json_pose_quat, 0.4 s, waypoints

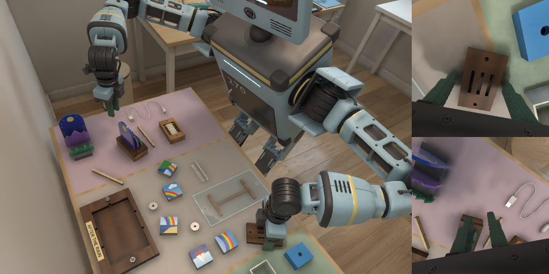R 516 -238 112, 1 1 -100, -81 -58 -1, 25. L 366 377 18, 0 0 -100, 68 73 0, 78. Base. Camera 779 495 813, -47 -48 -74, -77 63 9
{"right": {"position": [0.516, -0.238, 0.112], "rotation": [0.006, -0.889, 0.458, -0.002], "gripper": 0.025}, "left": {"position": [0.366, 0.377, 0.018], "rotation": [0.001, 0.366, 0.931, -0.001], "gripper": 0.078}, "base": [0.000, 0.000, 0.000]}

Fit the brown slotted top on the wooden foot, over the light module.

{"left": {"position": [0.366, 0.377, 0.013], "rotation": [0.002, 0.366, 0.930, -0.001]}}
